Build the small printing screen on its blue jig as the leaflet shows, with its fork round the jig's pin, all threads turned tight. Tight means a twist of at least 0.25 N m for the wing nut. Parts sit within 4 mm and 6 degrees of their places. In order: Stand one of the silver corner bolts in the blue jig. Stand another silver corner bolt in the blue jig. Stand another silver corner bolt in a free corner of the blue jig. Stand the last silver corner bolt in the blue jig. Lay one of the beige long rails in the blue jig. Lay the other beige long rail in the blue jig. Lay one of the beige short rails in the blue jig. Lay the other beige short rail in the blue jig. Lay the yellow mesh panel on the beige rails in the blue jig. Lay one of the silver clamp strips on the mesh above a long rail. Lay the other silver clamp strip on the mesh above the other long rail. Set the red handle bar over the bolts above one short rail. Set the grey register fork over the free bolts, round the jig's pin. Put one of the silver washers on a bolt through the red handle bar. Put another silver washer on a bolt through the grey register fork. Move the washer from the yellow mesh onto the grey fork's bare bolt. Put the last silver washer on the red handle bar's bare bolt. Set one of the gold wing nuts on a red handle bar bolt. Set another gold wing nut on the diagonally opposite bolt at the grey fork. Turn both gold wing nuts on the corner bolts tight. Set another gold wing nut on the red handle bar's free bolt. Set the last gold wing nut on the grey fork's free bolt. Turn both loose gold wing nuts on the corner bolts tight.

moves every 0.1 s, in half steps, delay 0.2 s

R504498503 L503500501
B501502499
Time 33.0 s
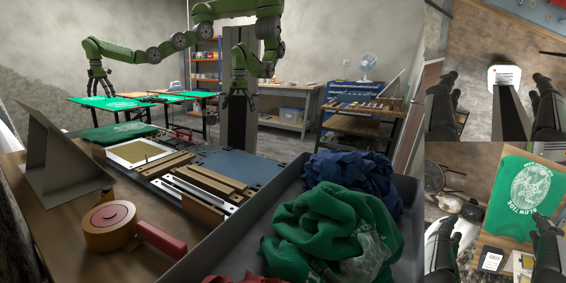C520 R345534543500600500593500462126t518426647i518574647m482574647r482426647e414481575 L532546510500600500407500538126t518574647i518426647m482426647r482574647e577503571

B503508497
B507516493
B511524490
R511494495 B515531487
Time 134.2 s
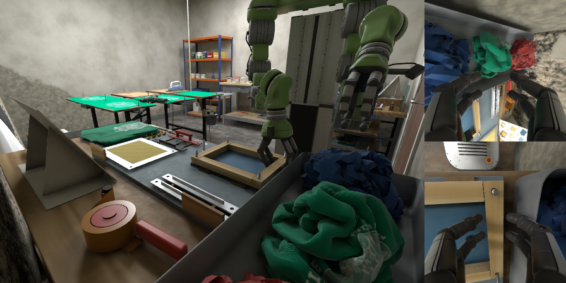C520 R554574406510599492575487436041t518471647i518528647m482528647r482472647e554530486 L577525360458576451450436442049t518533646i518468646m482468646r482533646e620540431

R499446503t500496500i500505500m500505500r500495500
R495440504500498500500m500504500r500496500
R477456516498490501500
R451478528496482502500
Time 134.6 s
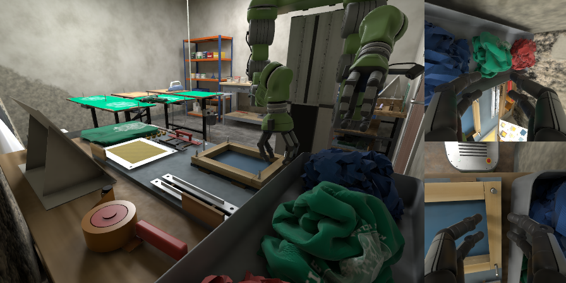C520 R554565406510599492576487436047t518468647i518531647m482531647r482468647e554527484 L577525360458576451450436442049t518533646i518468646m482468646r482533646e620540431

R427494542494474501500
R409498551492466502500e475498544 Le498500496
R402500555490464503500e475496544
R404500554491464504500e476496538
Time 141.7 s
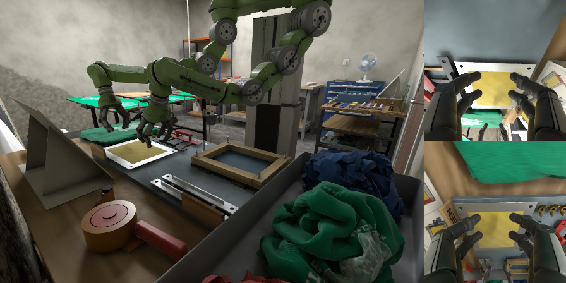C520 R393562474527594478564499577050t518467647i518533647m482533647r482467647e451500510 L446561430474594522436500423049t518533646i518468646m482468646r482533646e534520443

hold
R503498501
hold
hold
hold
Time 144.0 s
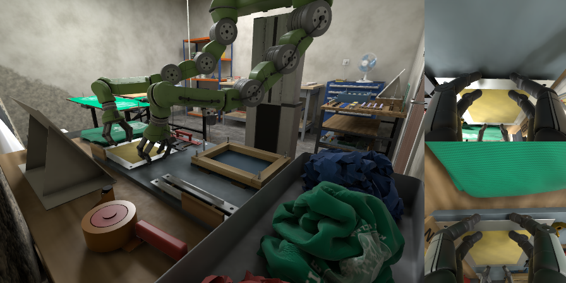C520 R394578474526594479564500577050t519467647i518533646m482533647r482467647e451506510 L444578432474594522436500423049t519532646i518468646m482468646r482533646e533520445

Lt499501500
hold
R509498496t499499500 L499498507t499501501
R511484495 L499484507
R511466495 L498466505i500498502
R513450496 L498446505i500498501
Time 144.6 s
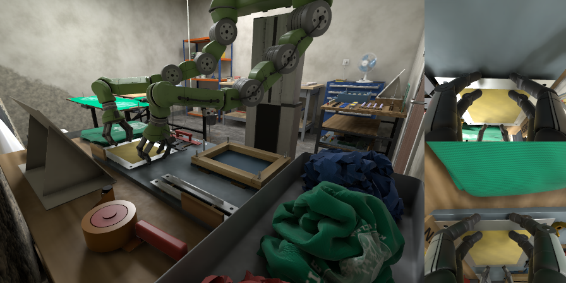C520 R394578474526594479564500577050t519467646i518533646m482533647r482467647e452506510 L444578432475594522436501423050t518533647i518468646m482468646r482533646e533520445

R519440493 L506436504t500501500
R544438485 L531432496
R573440476 L560434486
R598454468 L586450480e547536495
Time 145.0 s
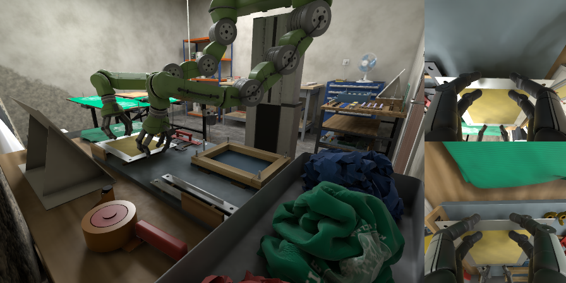C520 R396567473525594479564500577050t519467646i518533646m482533647r482467647e456505510 L445568431474594522436500423050t519533647i518467647m482468646r482533646e535521444

R613468463 L601466475t499502500e556542497
R619486462498500496500 L607482472e562540499
R617494463 L605490473e563532501
R617500463i500501501 L605496473t499501500i500498500e564528500
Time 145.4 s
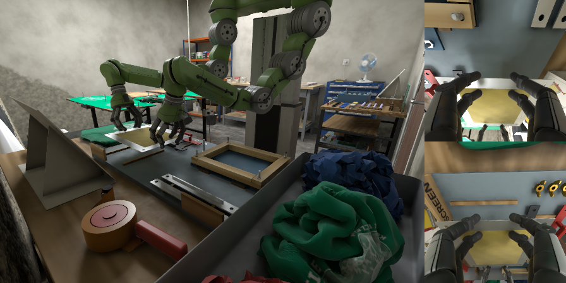C520 R415559467524595479564501577050t518467646i518533646m482533647r482467647e473510511 L465559425474594521436499423050t519533647i518467647m482468646r482533646e548530444

R617500463 L605498473e562526503
R614500464 L601498475
R612500465t499500501i500501500 L598498477i500498500
R612500465 L599496476
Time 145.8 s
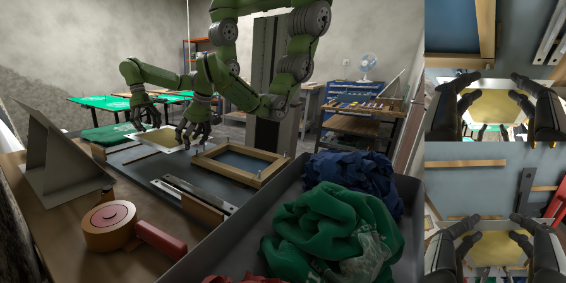C520 R438559460524595479564501577050t518467646i518533647m482533647r482467647e489516513 L487559418474594521436499423050t518533647i518467647m482468646r482533646e562536445

R616498463 L604496476
R618498464 L606496475
R618500464i500501500 L605498473
R617500463t499500500 L605498473
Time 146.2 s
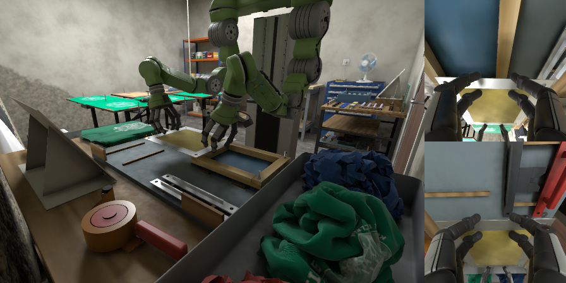C520 R460559453524595479564501576050t518467647i518533647m482533647r482467647e501520517 L510559411474594522436500423050t518533647i518467646m482468646r482533646e576531450

R616500463 L603498474
R612502465 L599502474
R605506469t499499499 L591508478
R587514473 L574514484
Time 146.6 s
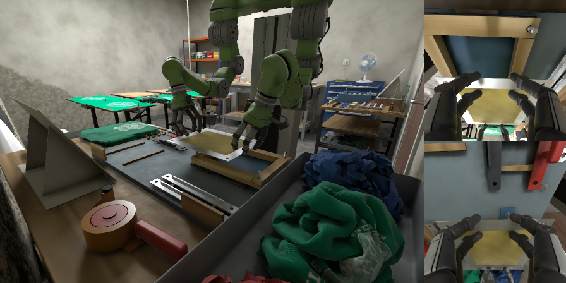C520 R483559446524595479564500576050t518468647i518533646m482533647r482467647e509525521 L533559404474594522436500423050t518533647i518467646m482468646r482533646e584524455

R568520480 L555520489
R548518485 L533520495
R529510490 L516512501t499500500
R515502495 L504504505
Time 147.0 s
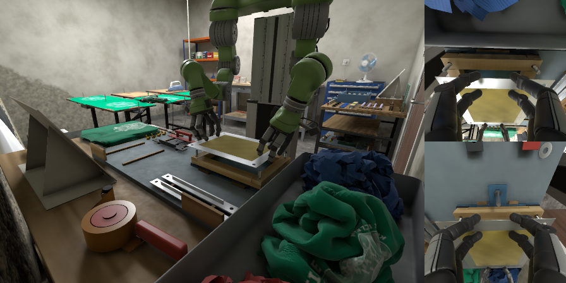C520 R499563441525595479564500576050t518467646i518533646m482533647r482467647e511529522 L548563399474594522436500423050t518533647i518467646m482468646r482533646e586523457

Rt500499501 L497500508501500502500
R508498498i500501501
L495498507
hold
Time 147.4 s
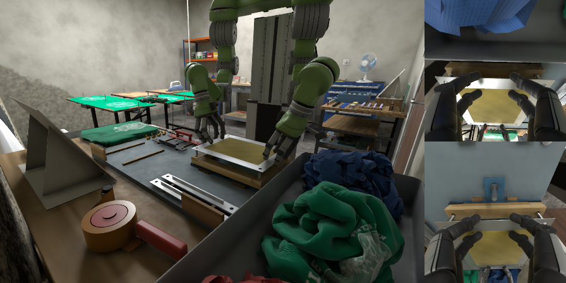C520 R501564441525594479564500577050t519467646i518533646m482533647r482467647e511529523 L550564399475594522435500424050t518533646i518467646m482468646r482533646e587523457

hold
R503498496 L493500508
R503500496t499499500 L492502511t500501501
R504502498 L494504510
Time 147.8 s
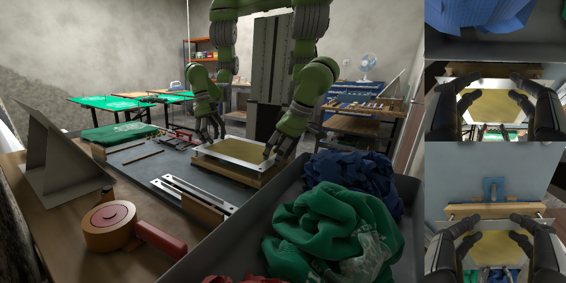C520 R501564441526594479564500577050t519467647i518533647m482533647r482467647e511529522 L550564399475594522435500424050t518533646i518467646m482468646r482533646e587523457

R505502497 L493504508i500498501e500500504
R505502497 L493504508t499501500e502496504
R505504497 L495504507e502498504
R506506499 L495506507e502500504
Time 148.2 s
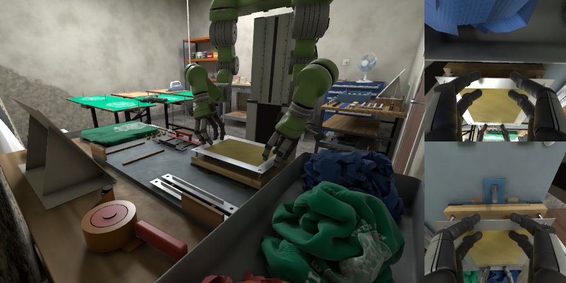C520 R500565441525594479564500577050t519467647i518533647m482533647r482467647e511529523 L550565399475594521435500424050t519533647i518467647m482468646r482533646e587523458

R505504497 L495506507e502500504
Le502502504
Ri500500499 Li500499500
hold
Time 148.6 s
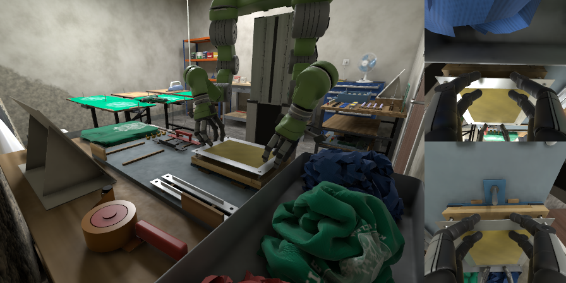C520 R500567441526594479564500577050t518467647i518533647m482533647r482467647e511529523 L550567399475594522435500424050t519533647i518467647m482468646r482533646e587523458

hold
L495500507
R506504499i500501501 L495504507
R506512499 L495512507t498501499
